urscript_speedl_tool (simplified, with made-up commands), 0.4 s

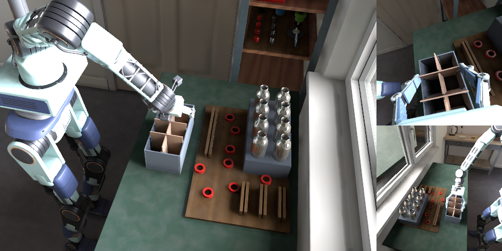R -37 976 934, 11 81 57, 98 0 -20, 113. Base. Camera 1101, 1 75 66, 100 -1 0

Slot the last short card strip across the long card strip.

speedl(in_tool([0.006, -0.001, -0.009, 0.00, 0.00, -0.01]), a=5)
rq_move(27)
set_base([0.000, 0.000, 0.000])
